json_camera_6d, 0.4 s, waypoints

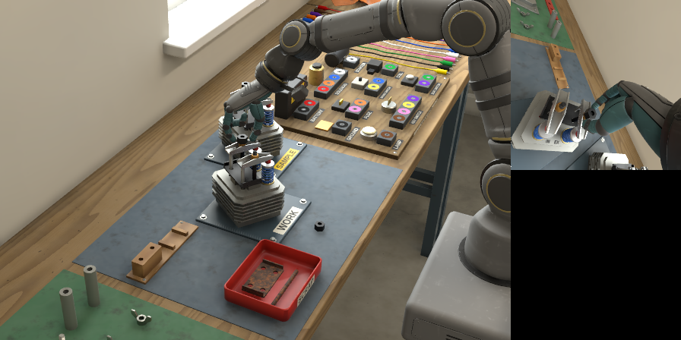R -24 -63 1420, -1 82 57, -100 3 -6, 13, tips 12 21 104, 13 58 105, 6 36 59. Base. Camera 887, 2 -83 -55
{"arm": {"position": [-0.024, -0.063, 1.420], "rotation": [0.064, 0.564, -0.823, -0.998, 0.031, -0.056], "gripper": 0.013, "thumb": [0.012, 0.021, 0.104], "index": [0.013, 0.058, 0.105], "middle": [0.006, 0.036, 0.059]}, "base": [0.000, 0.000, 0.000]}

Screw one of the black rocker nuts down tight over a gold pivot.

{"arm": {"position": [-0.024, -0.063, 1.420], "rotation": [0.516, 0.482, -0.709, -0.857, 0.276, -0.436], "gripper": 0.014, "thumb": [0.012, 0.020, 0.104], "index": [0.013, 0.058, 0.105], "middle": [0.006, 0.036, 0.062]}, "base": [0.000, 0.000, 0.000]}
